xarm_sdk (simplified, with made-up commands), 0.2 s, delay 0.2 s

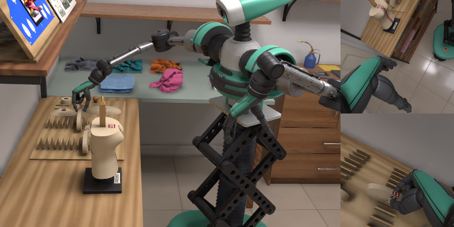R 581 -425 95, 11 24 -96, 93 -37 1, 10, tips 15 29 124, 15 64 126, 7 43 74, -10 40 66, -22 39 60. L 338 494 362, -23 27 -93, -60 72 36, 96, tips 15 12 123, 21 -106 124, 4 -106 125, -13 -107 122, -28 -104 102. Base. Camera 1071 1352 910, -44 -80 -41, -89 45 6
right.set_servo_cartesian([580.8, -424.9, 95.2, 179.4, -15.4, 68.2])
right.set_gripper_position(89)
right.move_thumb(15.0, 28.6, 124.3)
right.move_index(15.1, 64.0, 125.7)
right.move_middle(6.7, 43.4, 73.6)
right.move_ring(-9.9, 40.1, 65.9)
right.move_little(-21.5, 39.3, 59.6)
left.set_servo_cartesian([338.4, 494.1, 362.1, 159.1, -0.3, -140.2])
left.set_gripper_position(850)
left.move_thumb(15.1, 12.0, 123.1)
left.move_index(21.1, -105.7, 124.2)
left.move_middle(4.0, -106.2, 125.3)
left.move_ring(-12.5, -106.9, 121.6)
left.move_little(-28.1, -104.4, 102.2)
base.move(0.0, 0.0, 0.0)

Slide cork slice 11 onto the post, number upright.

right.set_servo_cartesian([580.9, -424.9, 95.0, 179.4, -15.4, 68.2])
right.set_gripper_position(21)
right.move_thumb(15.3, 33.6, 123.9)
right.move_index(16.4, 55.8, 124.9)
right.move_middle(6.7, 43.5, 73.2)
right.move_ring(-10.0, 40.1, 66.0)
right.move_little(-21.3, 39.3, 59.6)
left.set_servo_cartesian([338.2, 494.3, 362.1, 159.2, -0.3, -140.2])
base.move(0.0, -0.1, 0.0)
